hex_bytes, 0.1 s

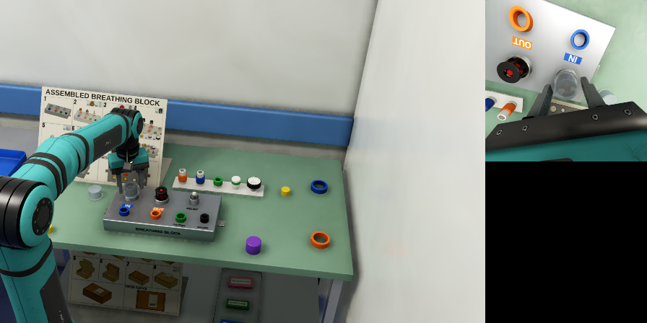R -290 960 1217, 0 100 0, -91 0 -41, 54. Base. Camera 1845, 3 57 82, 100 -5 0

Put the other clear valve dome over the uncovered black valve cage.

8017FB79C80080080082D800800800
